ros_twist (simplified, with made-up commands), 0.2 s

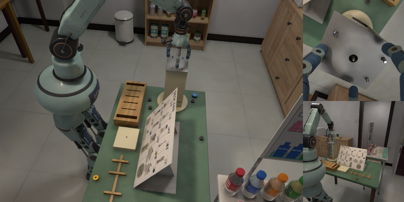R 521 137 329, 1 -1 -100, -1 100 -1, 98, tips 0 -54 154, 51 29 152, -50 29 153. Base. Camera 510 -884 1041, -8 69 -72, 99 14 3

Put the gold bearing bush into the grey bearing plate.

twist: {linear: {x: -0.001, y: -0.005, z: 0.000}, angular: {x: 0.00, y: 0.00, z: 0.00}}
gripper: {position: 0.086}
thumb: {thumb_x: 0.000, thumb_y: 0.007, thumb_z: -0.004}
index: {index_x: -0.024, index_y: -0.010, index_z: 0.004}
middle: {middle_x: 0.024, middle_y: -0.010, middle_z: 0.004}
cmd_vel: {linear: {x: 0.000, y: 0.000}, angular: {z: 0.00}}
